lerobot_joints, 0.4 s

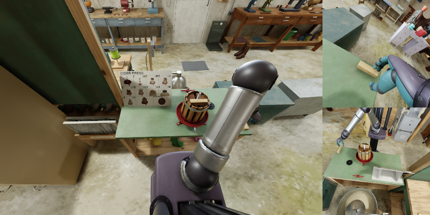R joints 32 43 -23 100 -37 13 84, 386 -458 106, 10 0 -100, -5 -100 0, 41, tips 15 19 124, 24 75 125, 6 75 125, -10 40 66, -22 39 59. Torso joints 696. Base. Camera 16 150 773, 59 -2 -81, -3 -100 0
{"j1.pos": 32.1, "j2.pos": 42.5, "j3.pos": -22.7, "j4.pos": 99.6, "j5.pos": -37.1, "j6.pos": 12.9, "j7.pos": 83.7, "grip.pos": 43, "thumb_x.pos": 14.5, "thumb_y.pos": 18.7, "thumb_z.pos": 123.9, "index_x.pos": 23.7, "index_y.pos": 74.8, "index_z.pos": 125.3, "middle_x.pos": 6.0, "middle_y.pos": 74.8, "middle_z.pos": 125.2, "ring_x.pos": -10.0, "ring_y.pos": 40.0, "ring_z.pos": 66.1, "little_x.pos": -21.7, "little_y.pos": 38.8, "little_z.pos": 59.4, "t1.pos": 696.3, "forward.pos": 0.0, "left.pos": 0.0, "turn_left.pos": 0.0}

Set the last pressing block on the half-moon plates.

{"j1.pos": 40.4, "j2.pos": 49.7, "j3.pos": -19.4, "j4.pos": 92.0, "j5.pos": -36.3, "j6.pos": 10.4, "j7.pos": 79.6, "grip.pos": 43, "thumb_x.pos": 14.6, "thumb_y.pos": 18.5, "thumb_z.pos": 123.9, "index_x.pos": 23.7, "index_y.pos": 75.1, "index_z.pos": 125.3, "middle_x.pos": 5.9, "middle_y.pos": 74.8, "middle_z.pos": 125.1, "ring_x.pos": -10.1, "ring_y.pos": 39.9, "ring_z.pos": 65.5, "little_x.pos": -21.4, "little_y.pos": 38.7, "little_z.pos": 59.4, "t1.pos": 696.3, "forward.pos": -0.1, "left.pos": 0.1, "turn_left.pos": 0.0}
